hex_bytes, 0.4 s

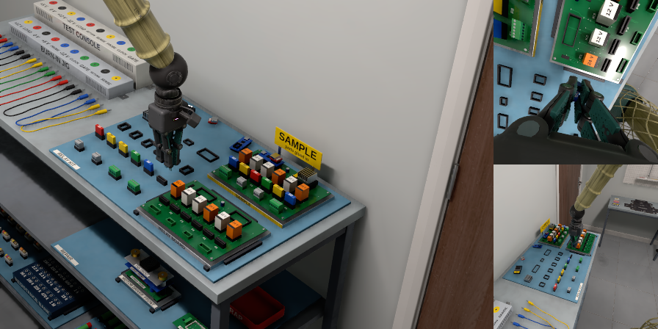R -129 1038 1557, 0 100 0, -71 -1 -70, 8. Base. Camera 1147, 3 56 83, 100 -6 0

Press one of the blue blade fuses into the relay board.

C939217F88027FB81CFFC800800800
